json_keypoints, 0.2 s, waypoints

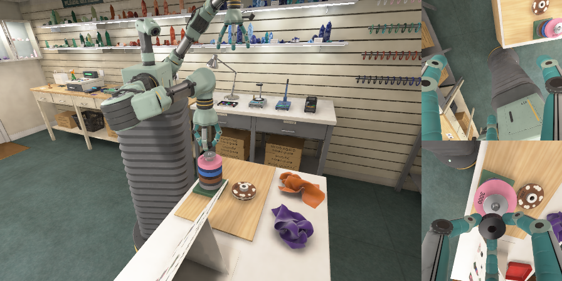R 351 -401 230, 0 0 -100, 86 -52 0, 36, tips 0 -26 146, 23 13 146, -22 13 146. L 453 -31 557, 0 0 -100, 0 -100 0, 142, tips 0 82 147, 71 -41 147, -71 -41 147. Base. Camera 439 -1125 604, -9 89 -44, 100 8 -3
{"right": {"points": [351.1, -400.7, 349.8, 326.7, -386.0, 229.9, 374.9, -415.2, 229.8], "thumb": [0.0, -25.8, 146.2], "index": [23.3, 13.2, 145.9], "middle": [-22.2, 13.2, 145.8]}, "left": {"points": [453.1, -31.1, 677.1, 452.9, -111.8, 556.9, 452.8, 50.2, 557.3], "thumb": [0.0, 82.0, 146.6], "index": [71.1, -41.0, 146.5], "middle": [-71.1, -41.0, 146.5]}, "base": [0.0, 0.0, 0.000]}

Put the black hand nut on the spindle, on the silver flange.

{"right": {"points": [358.2, -389.0, 341.2, 338.7, -380.7, 221.3, 376.8, -397.0, 221.2], "thumb": [0.0, -15.7, 142.5], "index": [10.7, 5.6, 140.4], "middle": [-10.3, 6.9, 140.8]}, "left": {"points": [452.8, -30.9, 677.0, 452.8, -111.8, 556.9, 452.8, 50.3, 557.1]}}
